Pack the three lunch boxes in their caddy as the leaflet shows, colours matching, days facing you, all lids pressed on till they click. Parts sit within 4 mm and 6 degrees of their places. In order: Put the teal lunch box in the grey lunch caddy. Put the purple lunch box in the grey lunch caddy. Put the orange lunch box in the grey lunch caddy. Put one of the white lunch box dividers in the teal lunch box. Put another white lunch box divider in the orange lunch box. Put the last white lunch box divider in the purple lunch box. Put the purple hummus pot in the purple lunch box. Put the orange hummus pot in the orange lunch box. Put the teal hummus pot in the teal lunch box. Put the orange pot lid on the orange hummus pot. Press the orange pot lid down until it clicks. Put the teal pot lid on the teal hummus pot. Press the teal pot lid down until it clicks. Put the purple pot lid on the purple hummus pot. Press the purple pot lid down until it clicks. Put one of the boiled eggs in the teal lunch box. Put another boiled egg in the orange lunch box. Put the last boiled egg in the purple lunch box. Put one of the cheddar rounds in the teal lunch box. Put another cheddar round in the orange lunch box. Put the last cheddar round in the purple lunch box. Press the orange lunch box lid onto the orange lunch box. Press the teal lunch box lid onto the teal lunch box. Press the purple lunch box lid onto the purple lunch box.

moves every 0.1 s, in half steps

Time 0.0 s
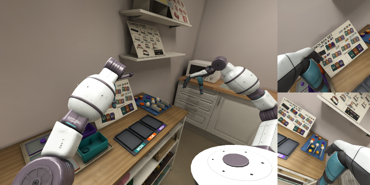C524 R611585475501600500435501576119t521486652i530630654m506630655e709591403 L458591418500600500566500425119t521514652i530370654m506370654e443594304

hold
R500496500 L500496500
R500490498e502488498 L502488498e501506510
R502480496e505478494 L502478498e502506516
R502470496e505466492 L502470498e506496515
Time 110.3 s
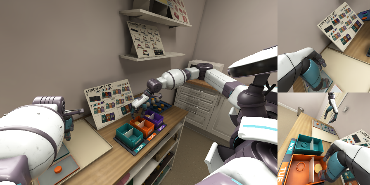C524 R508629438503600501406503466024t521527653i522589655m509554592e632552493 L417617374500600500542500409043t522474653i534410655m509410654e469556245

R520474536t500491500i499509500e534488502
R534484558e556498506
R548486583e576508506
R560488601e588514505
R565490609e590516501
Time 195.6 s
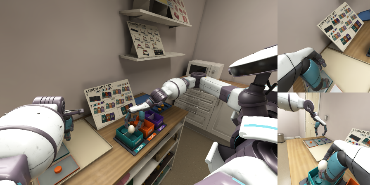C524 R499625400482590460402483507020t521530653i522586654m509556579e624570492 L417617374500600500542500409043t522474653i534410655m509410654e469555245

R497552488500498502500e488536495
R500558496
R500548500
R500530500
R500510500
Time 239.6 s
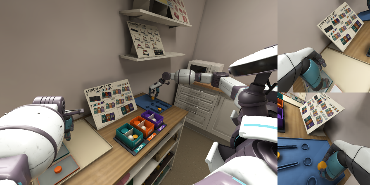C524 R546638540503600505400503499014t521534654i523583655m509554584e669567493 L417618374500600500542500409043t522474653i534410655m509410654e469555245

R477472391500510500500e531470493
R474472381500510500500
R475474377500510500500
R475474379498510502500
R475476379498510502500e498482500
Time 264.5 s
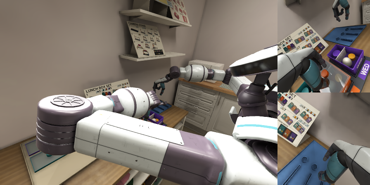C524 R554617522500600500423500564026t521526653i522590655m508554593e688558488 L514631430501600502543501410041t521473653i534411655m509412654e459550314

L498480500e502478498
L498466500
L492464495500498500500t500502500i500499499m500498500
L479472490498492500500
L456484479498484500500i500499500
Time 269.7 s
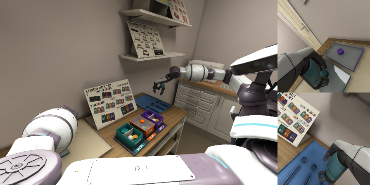C524 R554617522500600500423500564026t521526653i522590655m508554593e688557488 L390647368500600500592499539028t521467653i534419655m509418654e458560277

Lt500490500i500506500m500505500
Lt500503500i500506500m500501500
Lt500498499i499502499m499502499
Lt501494498i499503498m499504498
Lt501492498
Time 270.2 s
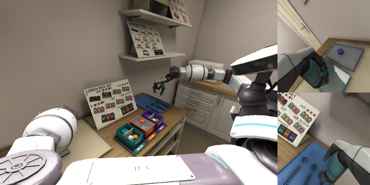C524 R554617522500600500423500564026t521526653i522590655m508554593e688557488 L390647368501600500592499539021t521465653i534424655m509423654e458560277

Lt501492498i500503499m500503499
hold
hold
L500480500i499504499
L504462502
L519458506500508500500
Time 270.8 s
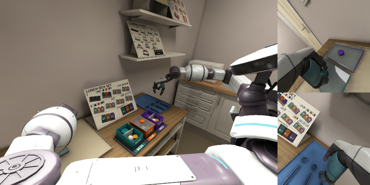C524 R554617522500600500423500564026t521526653i522590655m508554593e688557488 L390644368501600500592499539020t521464653i534423655m509423654e459558276

L539466512500516500500
L564470521500528500500e505484472
Re500504500 L585468529500538500500e507484469
L603466535500544500500e508484465
L606458539500546500500t500492499i499505499m500504499
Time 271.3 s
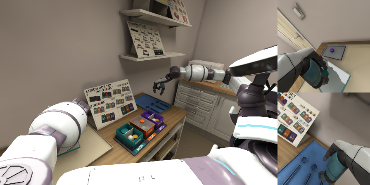C524 R554616522500600500423500564026t521526653i522590655m508554593e688558488 L408634375499600500599501513020t521464653i534423655m509423654e460554268

L613472536498548498500t500491498m500505498
L610466540500548498500e506492477
L611472538500548496500e506490481
L612476540500548496500e505484492
L613482538500548498500
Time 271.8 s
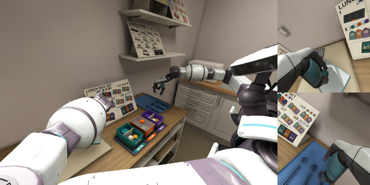C524 R554617522500600500423500564026t521526653i522590655m508554593e688558488 L438627386500600499595500469020t521464653i534424655m509423654e462551264

L613482538500548498500
L614484540500548498500e497492506
L615492538500550496500e498490518
L614494540500550496500e496490522
L615500538500548498500e495494532
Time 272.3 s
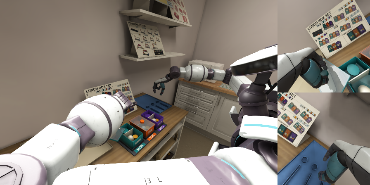C524 R554618522500600500423501564026t521526653i522590655m508554593e688558488 L468624396500600499572499431020t521464653i534424655m509423654e461549267

L609494538502544498500e494490534
L599496533500540496500e494490536
L580498526500532496500
L560506520500526498500
L537514516502516498500
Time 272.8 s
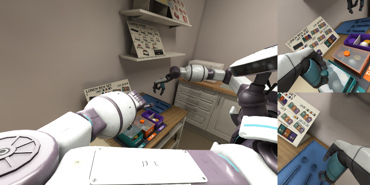C524 R554617522500600500423500564026t521526653i522590655m508554593e688558488 L490623404500600499547499412020t521464653i534424655m509423654e460547276

L521522508500510498500
L508518503
L502506500
hold
hold
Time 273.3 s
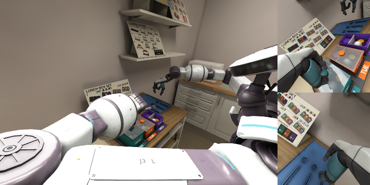C524 R554617522500600500423500564026t521526653i522590655m508554593e688558488 L494626406500600499541499409020t521464653i534424655m509423654e459549278

L500508500502500498500
L498514500
L498516500502498498500
L500510502
L502508500
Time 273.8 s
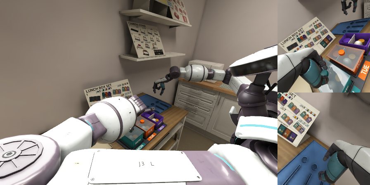C524 R554617522500600500423500564026t521526653i522590655m508554593e688558488 L494629406502600501542500409020t521464653i534424655m509423654e459551277

L502506500e500498502
L500508500e498498502
L498506500e500498502
L500508500
L500506500
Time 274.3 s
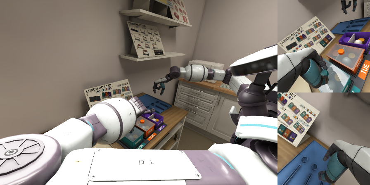C524 R554617522500600500423500564026t521526653i522590655m508554593e688557488 L494631406502600501542500409020t521464653i534424655m509423654e459551278

L500508500
L500510500
L500516500
L500518500
L498518500
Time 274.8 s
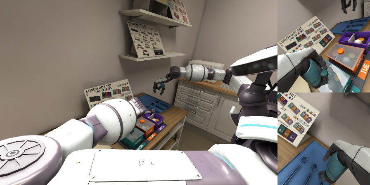C524 R555617522500600500423500564026t521526653i522590655m508554593e688557488 L494632406501600501542500409020t521464653i533424655m509423654e459552278

hold
hold
L498510498t501495499i500503499m500502499
L498502498t500499500i500499500m500500501
L500500500t500501500m500499500
L500498500
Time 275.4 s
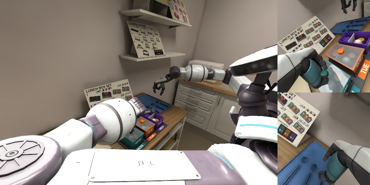C524 R554617522500600500423500564026t521526653i522590655m508554593e688558488 L494632406502600501542500409022t521465653i534423655m509423655e459552278

Lt500501500i500499500m500499500
L500496500t500501500m500499500
L500492500t500505500i500495500m500494500
L500486500t500508500i500489500m500489500
L498472500t500506500m500491500
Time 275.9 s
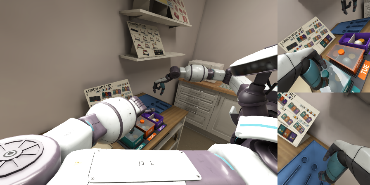C524 R554617522500600500423500564026t521526653i522590655m508554593e688558488 L494629406501600501542500409037t521472653i534414655m509414655e459552278

L496462500t500499500i500499500m500500499e505478494
L484466498500494500500t501500500i500500499m500501500e505478492
L464478496500488500500t501503500i500497499m500497500
L435492491498478500500t500503500i500496500
L407494488500470500500
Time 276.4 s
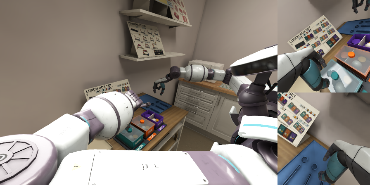C524 R554617522500600500423500564026t521526653i522590655m508554593e688558488 L484623405501600501553500415043t521474653i534410654m509410654e460548274

L391498487500462500500e504502478
L379498485500458502500e504498484
L377498485500458502500e503502492
L377500485500456502500e501502494
L375502485500456502500e500498504
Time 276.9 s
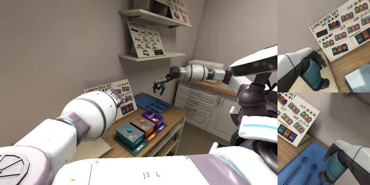C524 R554617522500600500423500564026t521526653i522590655m508554593e688558488 L455623400502600501578499438044t521474653i534410655m509410654e461549269

L375504487500456502500
L375506487498456502500
L377510487498458502500
L377512487500458504500e495500532
L377518487500456504500e492502539
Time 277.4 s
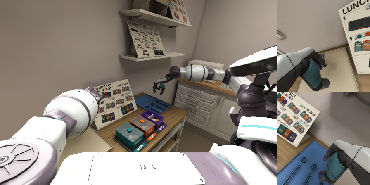C524 R554618522500600500423500564026t521526653i522590655m508554593e688558488 L418625395501600501597499477044t521474653i534410655m509410654e460550274

L377518487500456502500e491506547
L378520489500458502500e492508555
L379530487498458502500e491516563
L378526489498456504500e492518572
L384524490500458504500e494516576
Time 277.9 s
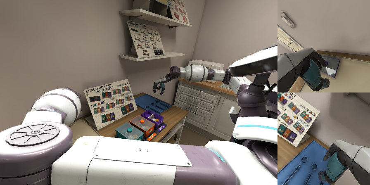C524 R554617522500600500423500564026t521526653i522590655m508554593e688558488 L386631391502600501599498517044t521474653i534410655m509410654e457553289

L392524491500462504500
L410520491498468504500
L430520493498476504500
L454524499500484504500
L476530499500492502500
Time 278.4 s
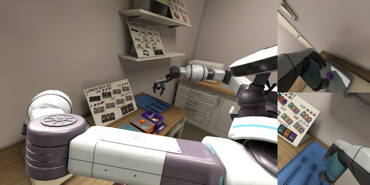C524 R554617522500600500423500564026t521526653i522590655m508554593e688558488 L367637389501600500592499539044t521474653i534410655m509410654e457559306

L492520501
hold
hold
L500500500500500502500
L500504500
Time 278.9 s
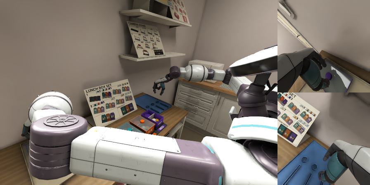C524 R554617522500600500423500564026t521526653i522590655m508554593e688558488 L366639389500600500592500540044t521474653i534410655m509410654e457561307

L498520502e501504506
L498538502e501512510
L498544502e501518510
L500540500e499520508
L500520500e500508502
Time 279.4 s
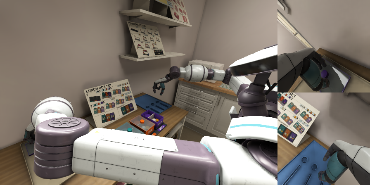C524 R554617522500600500423500564026t521526653i522590655m508554593e688558488 L366647389500600500592500540044t521474653i534410655m509410654e457564309

hold
hold
Lt500498500i500502500m500501500
Lt500494500i500505500m500505500
Lt500491500i500509500m500508500
Lt500488500i500511500m500510500
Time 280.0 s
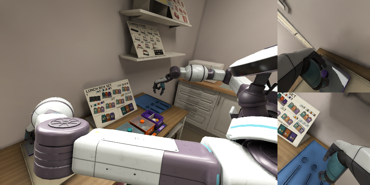C524 R554617522500600500423500564026t521526653i522590655m508554593e688558488 L366647389500600500592500540035t521470653i534414655m509414654e457564309

Lt500489500i500512500m500511500
L498504500t500489500i500506500m500510500
Lt500500499i500506500m500501500
Lt501495498i499502499m500501499
Lt501491497i499503498m500502498
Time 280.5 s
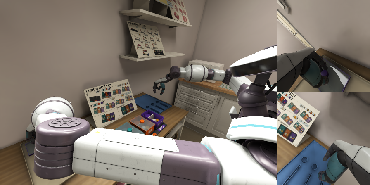C524 R555617522500600500423500564026t521526653i522590655m508554593e688558488 L366647389500600500592500540021t521466654i534425655m509423655e457564309

Lt501487497i499503498m500504498
hold
Lt501489498i499504499
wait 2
L500482500
L504464500500500502500
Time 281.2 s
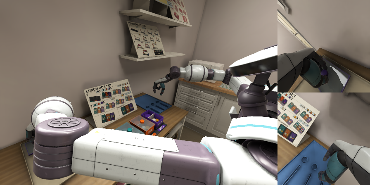C524 R554617522500600500423500564026t521526653i522590655m508554593e688558488 L366645389500600500592500540020t521464653i534424655m509422654e457564309

L520460504500504502500
L541470510500510500500
L572474520500518500500e498474460
L596474526500526500500e499468450
L613476530500530498500e501470450
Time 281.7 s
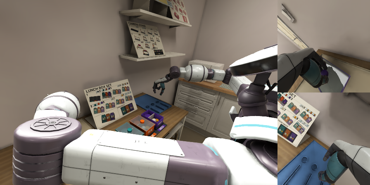C524 R554617522500600500423500564026t521526653i522590655m508554593e688558488 L383637394499600500597501525020t521464653i534424655m509422654e457557299

L619476533500530498500e500480460
L621474535500530498500e501482468
L621478533498532498500e503482470
Re502494498 L619466535500532498500e502476480
L621478531498530496500e501480488
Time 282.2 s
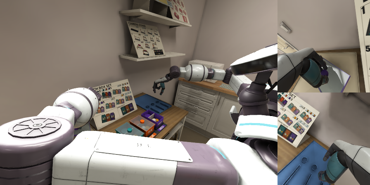C524 R554617522500600500423500564026t521526653i522590655m508554593e688557488 L412630403498600501600502500020t521464653i534424655m509422654e458551291

L623482533498530496500e502486496
L618470541500532498500e502484500
L621480539498532498500e501486508
L621482539498530498500e502484520
L620482543500530498500e501486526
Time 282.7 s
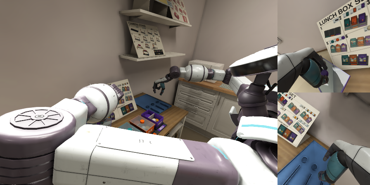C524 R554617522500600500423500564026t521526653i522590655m508554593e688558488 L444625413499600500596501472020t521464653i534424655m509422654e458547292

L618486543500532498500e502488534
L618484547500532498500e504482543
L618490547498530496500e503488549
L618492549500530498500e504492555
L617492551500532498500e508488561
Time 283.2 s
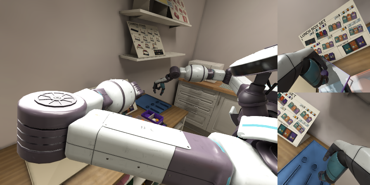C524 R554617522500600500423500564026t521526653i522590655m508554593e688558488 L478622426499600500582501443020t521464653i534424655m509422654e459544304

L617492553500532498500e511490570
L615496552500530498500e512496574
L615498554500530498500e514498576
L613496556500532498500e518492576
L613498554500532498500e522492579
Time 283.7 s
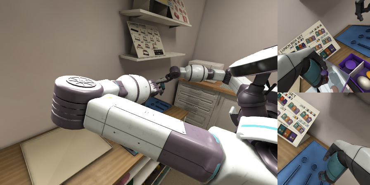C524 R554617522500600500423500564026t521526653i522590655m508554593e688558488 L509621441500600500563500422020t521464653i534424655m509422654e462541324

L611498554500530498500e526496581
L603498551502526498500e526498575
L588502541502524498500e525504565
L567506531500518498500e519504548
L546512523500512498500
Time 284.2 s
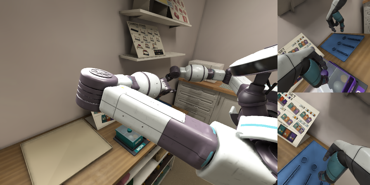C524 R554617522500600500423500564026t521526653i522590655m508554593e688558488 L532621453500600500545500411020t521464653i534424655m509422654e469540343

L527530513500508498500
L511532507502504500500
L502524500
L500508500
L500500500
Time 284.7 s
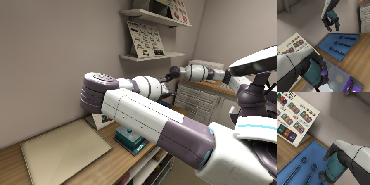C524 R554617522500600500423500564026t521526653i522590655m508554593e688558488 L535627455500600500543500410020t521464653i534424655m509422654e470544347

hold
hold
L498504502
L498510502500502498500
L498512500
